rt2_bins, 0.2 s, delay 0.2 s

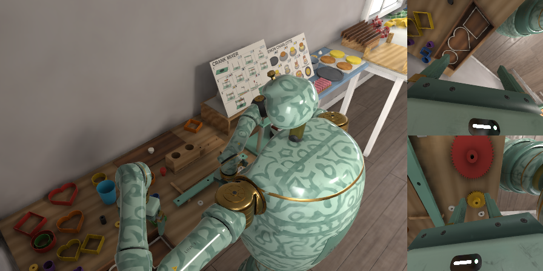R 282 12 904, 0 -2 -100, -99 -17 0, 42. L 256 416 1118, -1 1 -100, -86 -50 0, 110. Base. Camera -276 655 1943, 56 -51 -65, -67 -74 0

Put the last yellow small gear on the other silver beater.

0 127 134 125 128 128 128 158 128 128 128 128 128 128 0 128 128 128
